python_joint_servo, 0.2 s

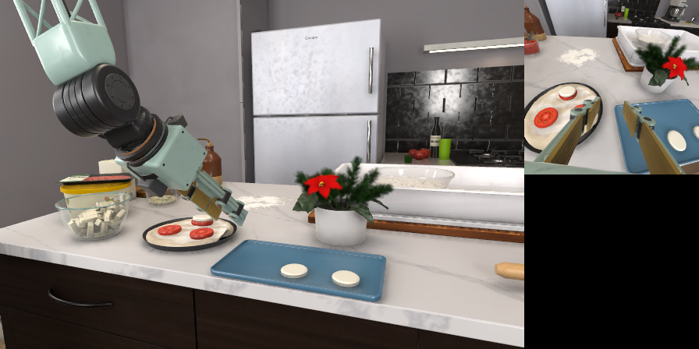R joints 70 38 124 109 41 23, 490 -652 86, 73 -19 -65, -27 -96 -1, 58. Torso joints 161. Base. Camera -153 -986 286, 92 35 -17, 36 -93 -2
arm.servo_j([1.221, 0.667, 2.164, 1.901, 0.713, 0.404])
arm.gripper.move(0.058)
torso.move(0.161)
base.move(0.000, 0.000, 0.000)

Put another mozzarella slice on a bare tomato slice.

arm.servo_j([1.280, 0.694, 2.103, 1.853, 0.710, 0.440])
arm.gripper.move(0.061)
